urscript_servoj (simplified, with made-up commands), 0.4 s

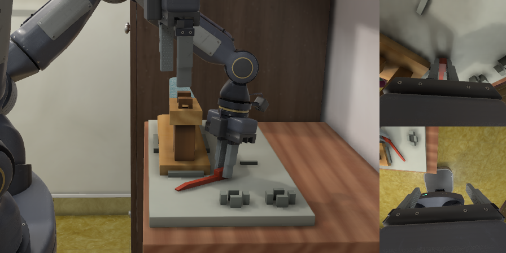R joints -26 11 10 93 -18 88 39, 365 -92 311, 1 0 -100, 0 -100 0, 110. L joints -4 49 -1 78 -17 63 37, 535 172 41, -14 -6 -99, 40 -92 0, 16. Torso joints 513. Camera 170 -962 483, 24 93 -28, 97 -24 2
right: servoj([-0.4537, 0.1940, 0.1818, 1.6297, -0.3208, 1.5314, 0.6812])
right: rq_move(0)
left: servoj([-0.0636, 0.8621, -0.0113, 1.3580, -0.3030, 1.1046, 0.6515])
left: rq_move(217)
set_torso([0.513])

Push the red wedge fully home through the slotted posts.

right: servoj([-0.5628, 0.1936, 0.2055, 1.8994, -0.5234, 1.1897, 1.0060])
left: servoj([-0.1046, 0.7766, 0.0357, 1.3580, -0.3399, 1.2295, 0.4965])
left: rq_move(255)
